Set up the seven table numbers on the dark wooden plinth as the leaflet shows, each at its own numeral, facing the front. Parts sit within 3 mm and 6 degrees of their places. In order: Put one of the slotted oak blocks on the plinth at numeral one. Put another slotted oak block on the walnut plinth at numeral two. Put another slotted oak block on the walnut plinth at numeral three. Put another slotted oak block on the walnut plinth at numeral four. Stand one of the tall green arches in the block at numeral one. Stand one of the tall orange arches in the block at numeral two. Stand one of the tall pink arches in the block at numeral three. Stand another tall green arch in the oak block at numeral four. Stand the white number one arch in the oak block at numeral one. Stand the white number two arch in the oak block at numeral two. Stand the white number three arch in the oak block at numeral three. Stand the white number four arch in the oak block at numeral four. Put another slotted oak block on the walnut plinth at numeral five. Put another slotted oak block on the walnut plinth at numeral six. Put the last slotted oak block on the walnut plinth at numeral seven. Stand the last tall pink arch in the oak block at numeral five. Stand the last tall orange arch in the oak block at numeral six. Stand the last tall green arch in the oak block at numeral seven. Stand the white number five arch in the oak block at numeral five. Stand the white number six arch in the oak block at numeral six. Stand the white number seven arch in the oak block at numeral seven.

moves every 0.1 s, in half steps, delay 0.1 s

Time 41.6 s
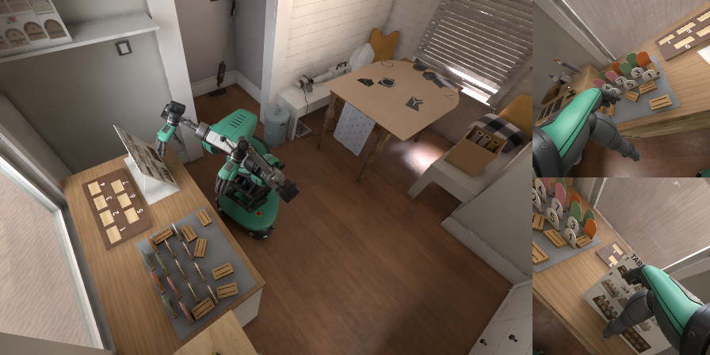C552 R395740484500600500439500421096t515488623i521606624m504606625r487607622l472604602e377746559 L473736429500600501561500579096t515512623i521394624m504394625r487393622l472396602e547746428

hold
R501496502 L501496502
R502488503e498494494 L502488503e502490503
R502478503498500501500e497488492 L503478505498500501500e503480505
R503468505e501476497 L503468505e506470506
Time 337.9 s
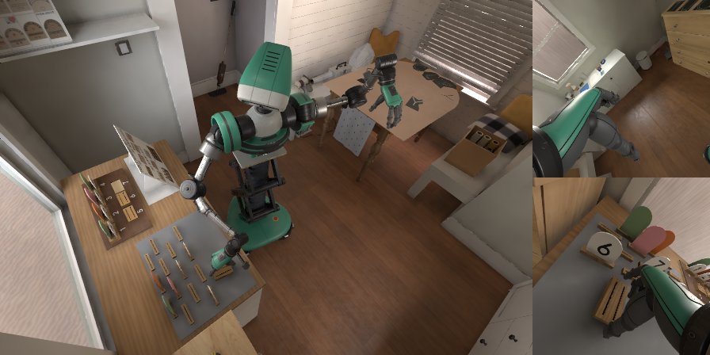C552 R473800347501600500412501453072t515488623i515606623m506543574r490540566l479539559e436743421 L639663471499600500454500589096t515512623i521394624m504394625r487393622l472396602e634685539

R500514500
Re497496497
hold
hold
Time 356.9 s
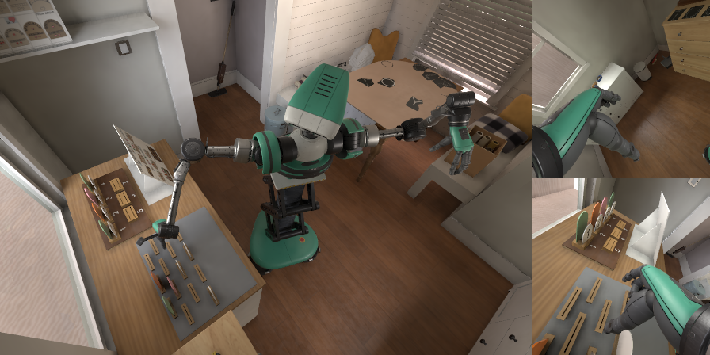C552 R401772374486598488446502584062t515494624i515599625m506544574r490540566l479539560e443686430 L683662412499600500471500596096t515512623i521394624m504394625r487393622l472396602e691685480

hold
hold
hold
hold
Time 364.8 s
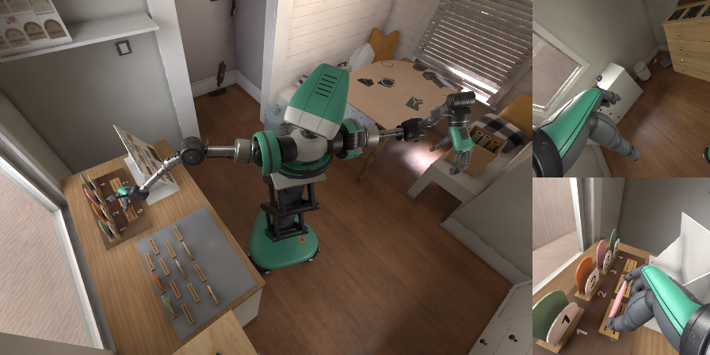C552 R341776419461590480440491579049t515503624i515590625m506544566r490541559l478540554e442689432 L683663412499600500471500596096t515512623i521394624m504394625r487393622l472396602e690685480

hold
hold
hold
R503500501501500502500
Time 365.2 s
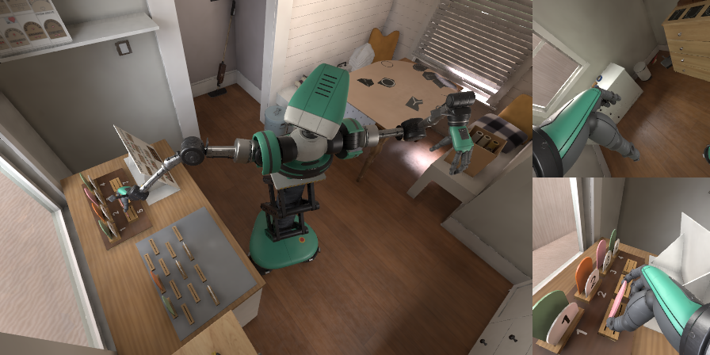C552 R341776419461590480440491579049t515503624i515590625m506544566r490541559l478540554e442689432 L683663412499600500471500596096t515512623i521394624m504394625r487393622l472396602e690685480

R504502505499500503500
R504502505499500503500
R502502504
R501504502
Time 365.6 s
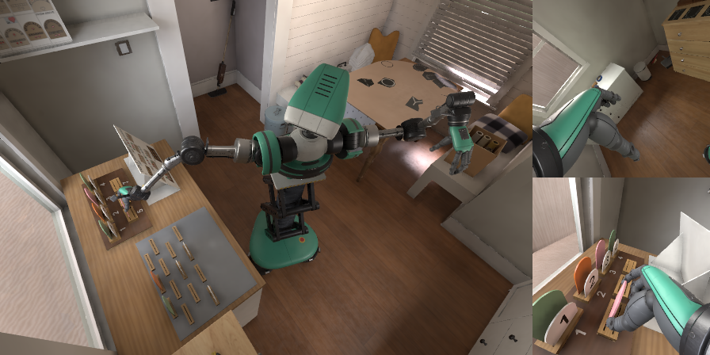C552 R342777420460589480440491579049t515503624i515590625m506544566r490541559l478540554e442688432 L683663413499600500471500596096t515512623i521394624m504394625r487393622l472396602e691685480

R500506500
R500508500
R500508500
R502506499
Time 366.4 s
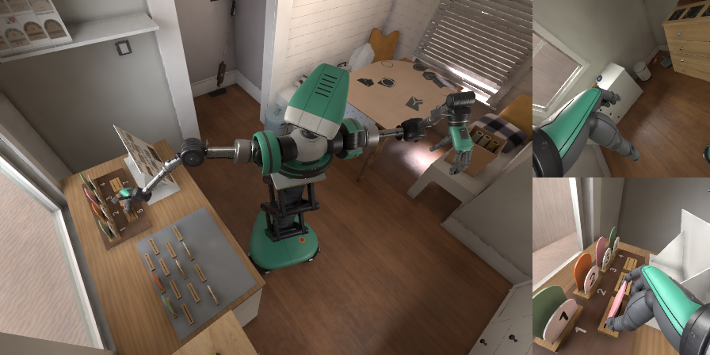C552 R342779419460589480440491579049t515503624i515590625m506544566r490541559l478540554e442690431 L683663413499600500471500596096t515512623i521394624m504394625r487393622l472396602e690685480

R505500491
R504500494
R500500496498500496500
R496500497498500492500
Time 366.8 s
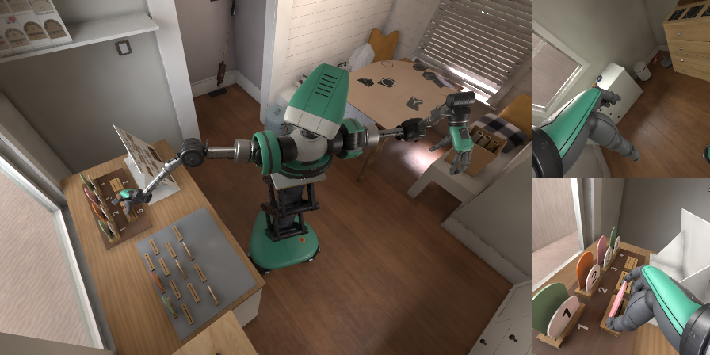C552 R343780418460589480440491579049t515503624i515590625m506544566r490541559l478540554e442690431 L683663412499600500471500596096t515512623i521394624m504394625r487393622l472396602e690685480

R492502502497500488500
R488502503496500487500
R487502504498498487500
R489502501499498489500
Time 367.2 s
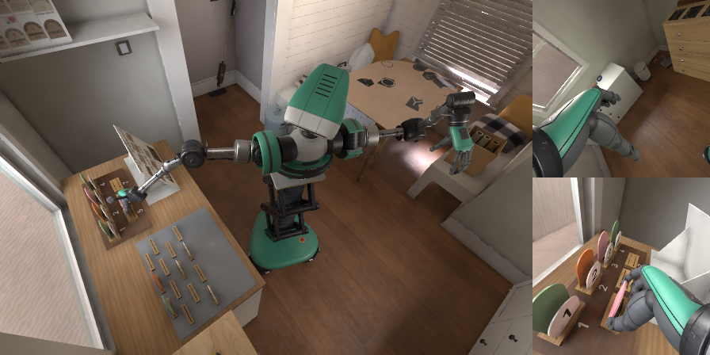C552 R341780418468592478439498579049t515503624i515590625m506544566r490541559l478540554e441692431 L683663412499600500471500596096t515512623i521394624m504394625r487393622l472396602e690685480

hold
R498500501499500498500
hold
hold
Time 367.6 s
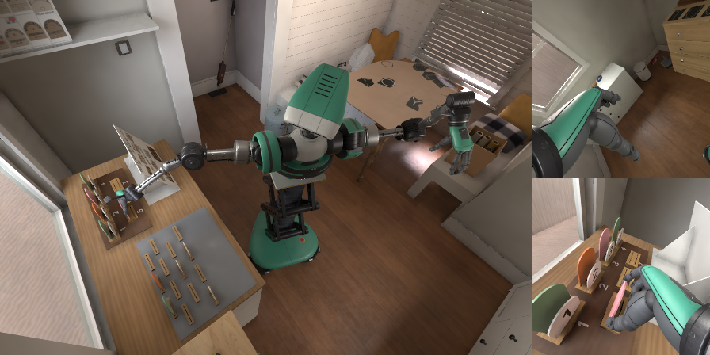C552 R340781418472593477439501579049t515503624i515590625m506544566r490541559l478540554e441695431 L683663412499600500471500596096t515512623i521394624m504394625r487393622l472396602e690685480

hold
R500502500
R499506498502500499500
R499508498
R500508500
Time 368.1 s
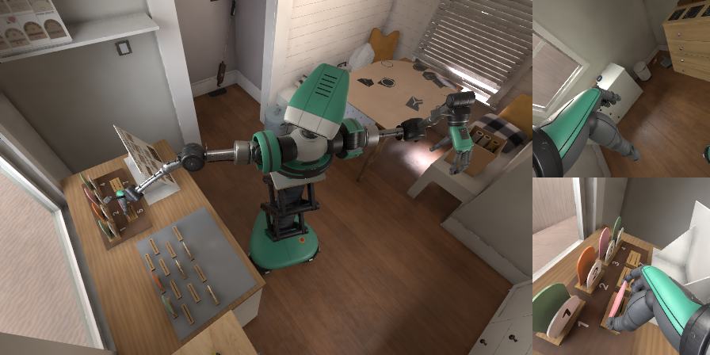C552 R340782418472593478439501579049t515503624i515590625m506544566r490541559l478540554e441696431 L683663413499600500471500596096t515512623i521394624m504394625r487393622l472396602e690685480

hold
R500502500
hold
Rt500504501i501495501
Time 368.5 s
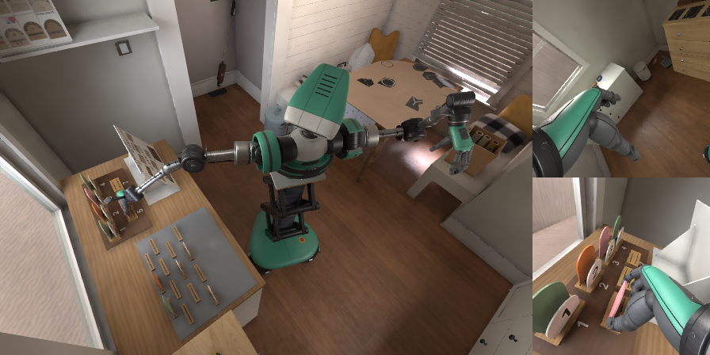C552 R340783418472593478439500579049t515503624i515590625m506544566r490541559l478540554e441697430 L683663413499600500471500596096t515512623i521394624m504394625r487393622l472396602e690685480

Rt500501500i500498500
Rt500499500i500501500
Rt500499500
Rt500498500i500502500
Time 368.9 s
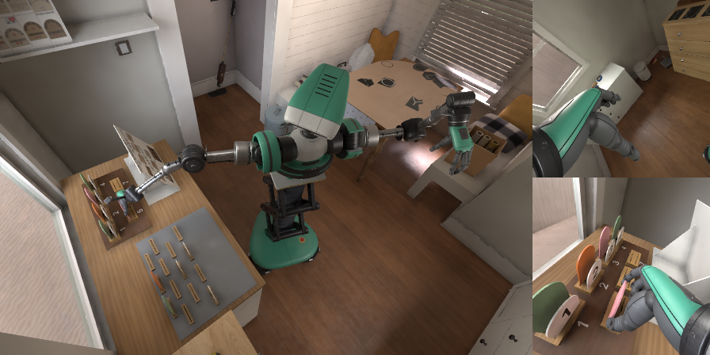C552 R340783418472593478439500579051t515502624i515591625m506544566r490541559l478540554e441698430 L683663412499600500471500596096t515512623i521394624m504394625r487393622l472396602e690685480

Rt500497500i500503500
Rt500494500i500505500m500500501r500500501l500500501
Rt500493500i500507500m500500504r500499503l501499502
Rt500495500i500505500m500500506r500498503l501498503
R500500500i500502500m500500506r500498503l501498503
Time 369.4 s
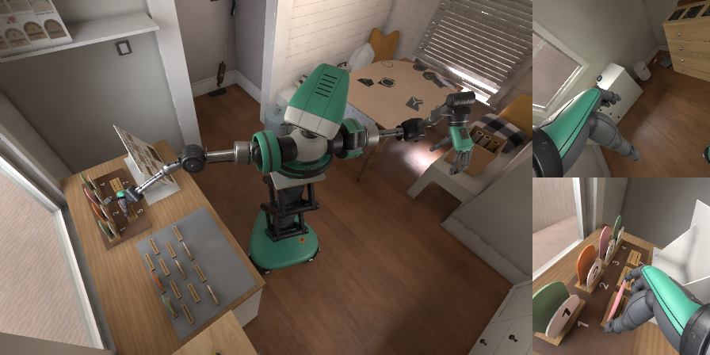C552 R340783418472593478439500579060t515496624i515597625m506544568r490541560l478540554e441698430 L683663412499600500471500596096t515512623i521394624m504394625r487393622l472396602e690685480

Rr500499503
Rm500500502l500500502
hold
Rt500501500m500500501r500501501
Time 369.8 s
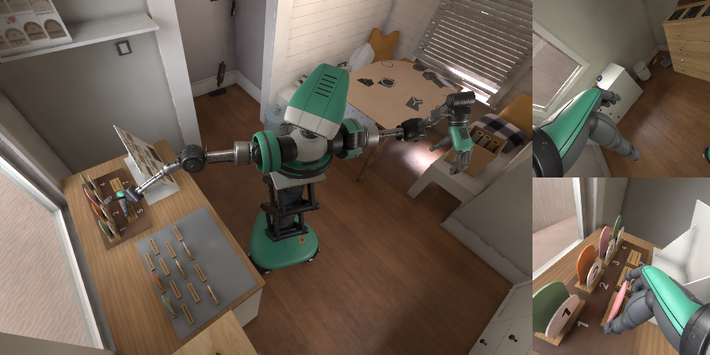C552 R340783418472593478439500579063t515494624i515599625m506544574r490539564l479538558e441698430 L683663412499600500471500596096t515512623i521394624m504394625r487393622l472396602e690685480

Rr500501501l500501501
R500496500r500501501
R500482500r500500501
R501464502r500500501
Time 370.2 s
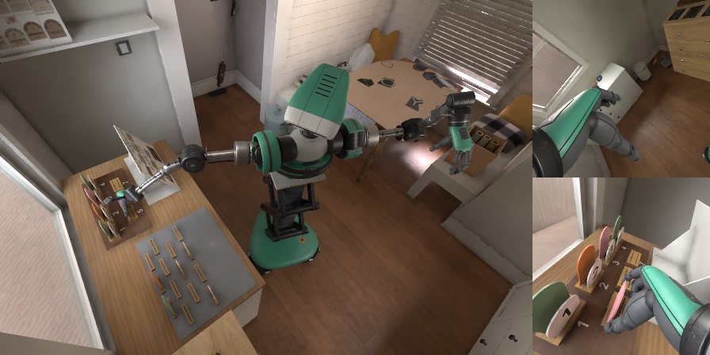C552 R340782418472593478439500579062t515495624i515599625m506544574r490540565l478539559e441697430 L683663412499600500471500596096t515512623i521394624m504394625r487393622l472396602e690685480

R500446500
R503432496
R519432475499500498500
R537440449
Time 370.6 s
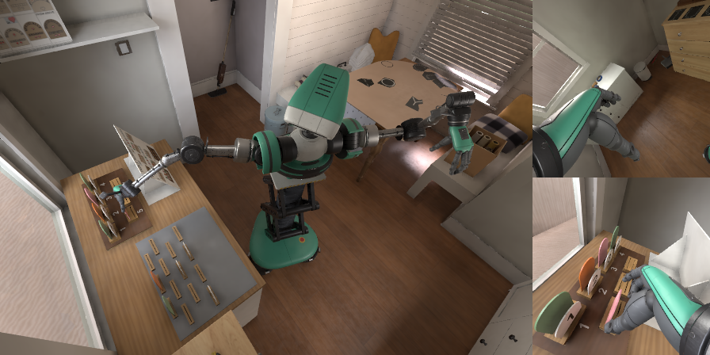C552 R341770417472593478439500579062t515495624i515599625m506544574r490540566l478539559e441689434 L683663413499600500471500596096t515512623i521394624m504394625r487393622l472396602e690685480

R552460428
R560480418
R564494412
R564500412
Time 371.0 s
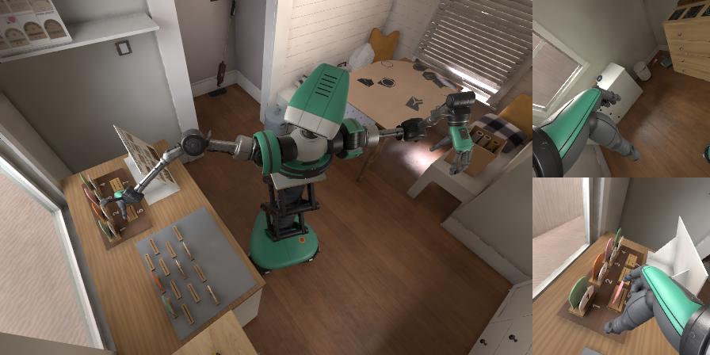C552 R352762401472593478439500579062t515495624i515599625m506544574r490540566l478539559e444679435 L683663412499600500471500596096t515512623i521394624m504394625r487393622l472396602e690685480

R563504414
R563506414
R565506413
R564506412
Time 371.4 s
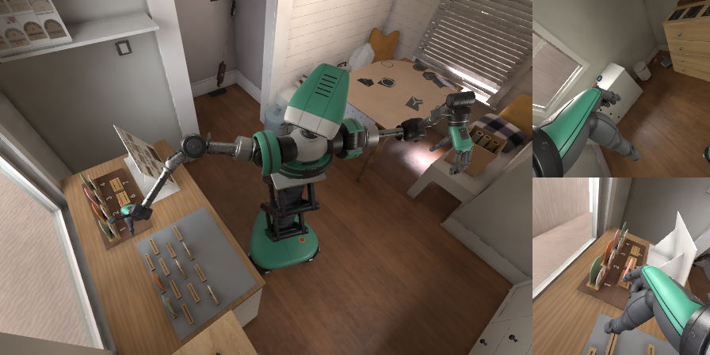C552 R366762382472593478439501579062t515495624i515599625m506544574r490540566l478539559e444678431 L683663413499600500471500596096t515512623i521394624m504394625r487393622l472396602e690685480

R562508412
R561508415
R563508414
R563510414
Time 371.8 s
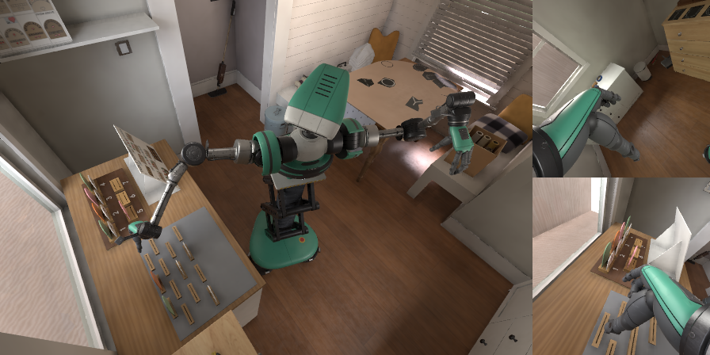C552 R380763363472594478439501579062t515495624i515599625m506544574r490540566l478539559e444685424 L683663412499600500471500596096t515512623i521394624m504394625r487393622l472396602e691685480

R562512412500500500500
R562512412
R560516413
R559524419
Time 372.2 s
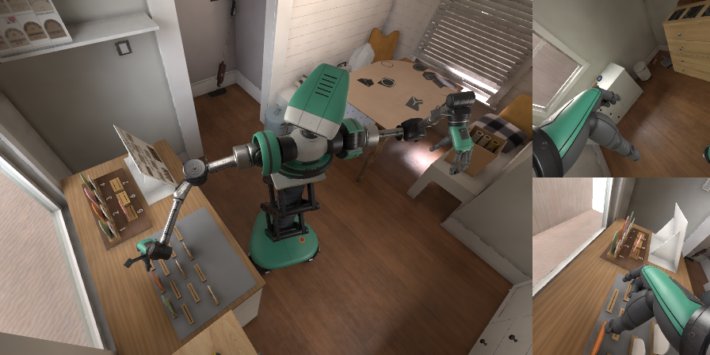C552 R394766344473594478439501579062t515495624i515599625m506544574r490540566l478539559e446702415 L683663412499600500471500596096t515512623i521394624m504394625r487393622l472396602e690685480

R547540437498500501500
R531552458
R515546480
R504532494
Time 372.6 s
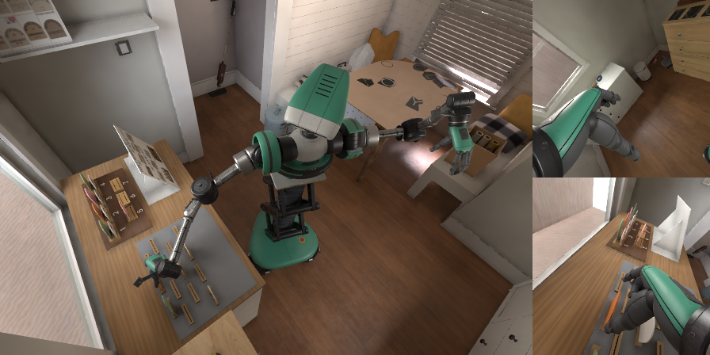C552 R403775332473594478439501579062t515495624i515599625m506544574r490540566l478539559e455718404 L683663412499600500471500596096t515512623i521394624m504394625r487393622l472396602e690685480

R498518501
R498508501500500500500
R500500500
hold
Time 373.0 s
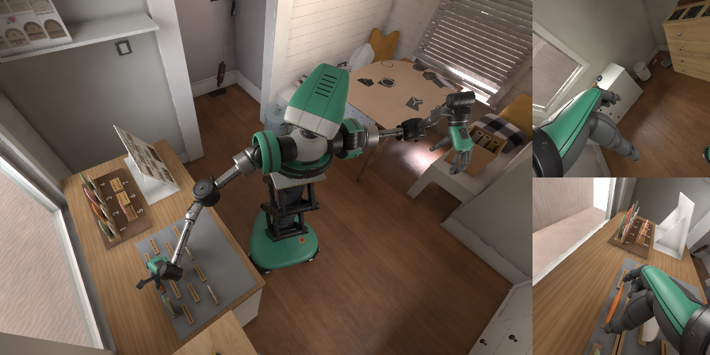C552 R403778332473594478439501579062t515495624i515599625m506544574r490540566l478539559e457720402 L683663413499600500471500596096t515512623i521394624m504394625r487393622l472396602e690685480

hold
hold
hold
R501512502
R501526502
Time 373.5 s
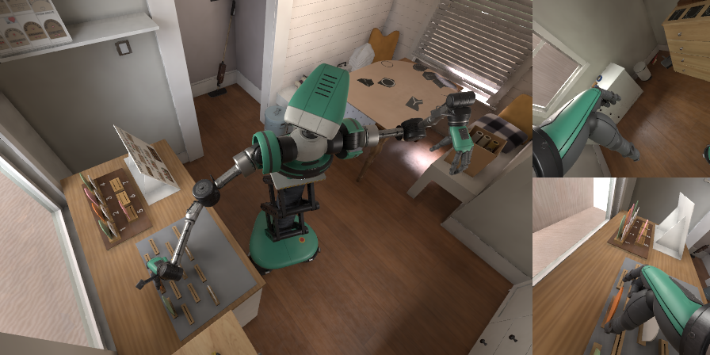C552 R403778332473594478439501579062t515495624i515599625m506544574r490540566l478539559e457720402 L683663412499600500471500596096t515512623i521394624m504394625r487393622l472396602e690685480

R501530502
R501526502
R500516500
R500510500
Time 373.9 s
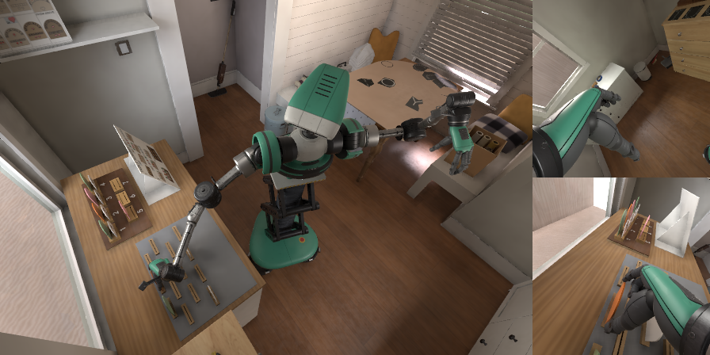C552 R403784332473594478439501579062t515495624i515599625m506544574r490540566l478539559e458723401 L683663412499600500471500596096t515512623i521394624m504394625r487393622l472396602e690685480

hold
hold
Rt500504500i500497500
Rt500506500i500491500
Ri500490500
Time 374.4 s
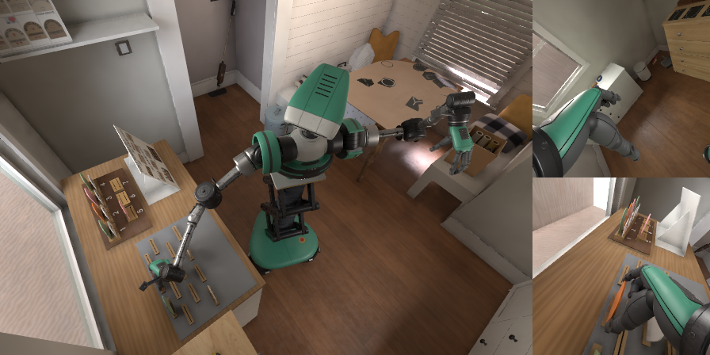C552 R403785332473594478439501579059t515497624i515597625m506544574r490540566l478539559e458723401 L683663412499600500471500596096t515512623i521394624m504394625r487393622l472396602e690685480

Rt500505500i500495500
Rt500502500
R500500500t500506501i500495501m500500499r500500499l501500499
Rt500506501i500494501m500500497r500500497l501500497
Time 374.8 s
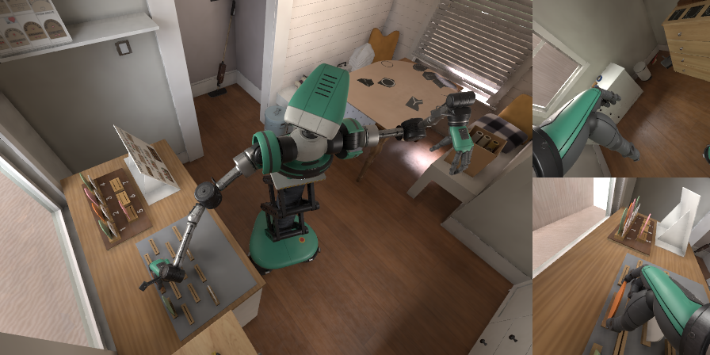C552 R403785332473594478439501579051t515501624i515591625m506544574r490540566l478539559e458723401 L683663412499600500471500596096t515512623i521394624m504394625r487393622l472396602e690685480

Ri500493500
Rt500506500m500500497r500500497
Rm500500497r500500497l500501498
Ri501495500m500500497
R500496500m500500497r500501498l500501498
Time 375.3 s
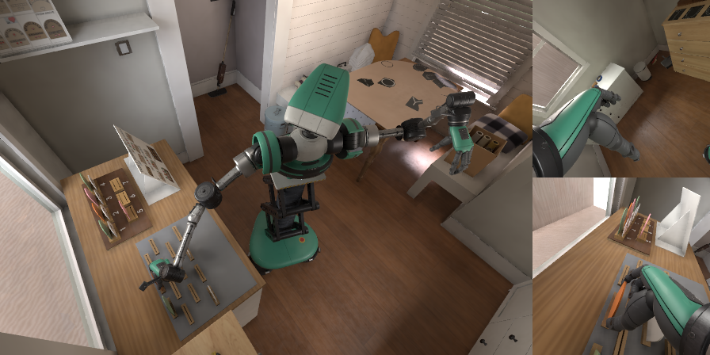C552 R403785332473594478439501579049t515502624i515589625m506544570r490540562l479539556e458723401 L683663412499600500471500596096t515512623i521394624m504394625r487393622l472396602e690685480

R500484500
R499470503
R494460510m500500499r500501498
R483456524501498502500
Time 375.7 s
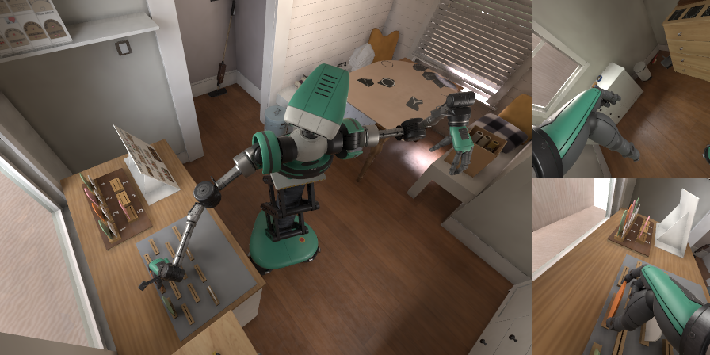C552 R403782332473594478439501579049t515502624i515590625m506544567r490541560l478540554e457722402 L683663412499600500471500596096t515512623i521394624m504394625r487393622l472396602e690685480

R468464549501496502500e453444554
R454472571499496503500
R450476580500496504500
R450476580502494504500
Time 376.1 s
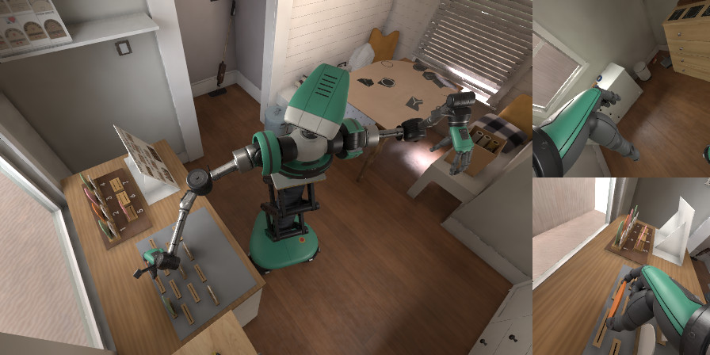C552 R396774342471593477438500578049t515503624i515590625m506544567r490541559l478540554e448710412 L683663412499600500471500596096t515512623i521394624m504394625r487393622l472396602e691685480

R448478581503494501500
R450478580503496501500e499412534
R455480573501498502500
R461484563501498502500
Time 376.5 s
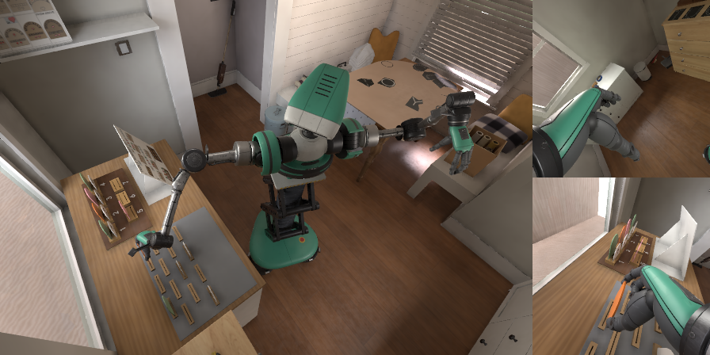C552 R385770359469592476434498575049t515503624i515590625m506544567r490541559l478540554e445688421 L683663412499600500471500596096t515512623i521394624m504394625r487393622l472396602e690685480

R471488545501498502500
R481492529501498502500
R491496513
hold
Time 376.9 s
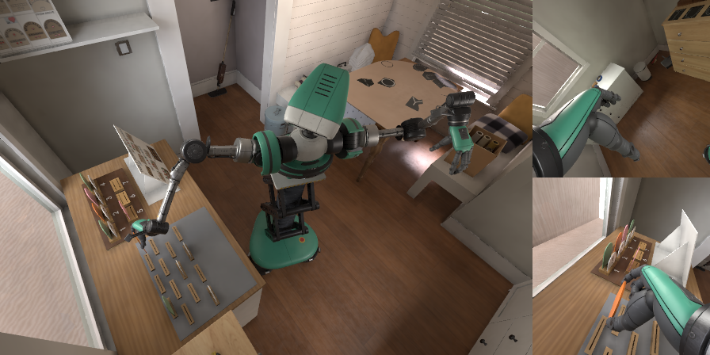C552 R379768370469592476433497574049t515503624i515590625m506544567r490541559l478540554e445679425 L683663413499600500471500596096t515512623i521394624m504394625r487393622l472396602e691685480

hold
Rt502505501i500494501
B500499499
B499494493
